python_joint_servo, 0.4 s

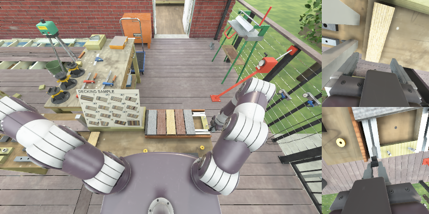R joints 32 44 26 98 1 12 -124, 368 -380 93, 0 1 -100, 100 1 0, 19. L joints 62 41 22 102 0 14 -61, 227 510 121, 0 0 -100, 3 -100 0, 94. Torso joints 855. Base. Head 0 55. Camera 10 0 881, 58 0 -82, 0 -100 0
right.servo_j([0.558, 0.776, 0.449, 1.702, 0.020, 0.218, -2.161])
right.gripper.move(0.019)
left.servo_j([1.090, 0.720, 0.387, 1.789, 0.001, 0.245, -1.060])
left.gripper.move(0.094)
torso.move(0.855)
base.move(0.000, 0.000, 0.000)
head.move(0.000, 0.958)

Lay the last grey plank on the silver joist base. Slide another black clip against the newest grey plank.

right.servo_j([0.565, 0.851, 0.460, 1.645, -0.002, 0.183, -2.146])
right.gripper.move(0.000)
left.servo_j([1.089, 0.719, 0.387, 1.789, -0.001, 0.244, -1.058])
head.move(-0.001, 0.958)
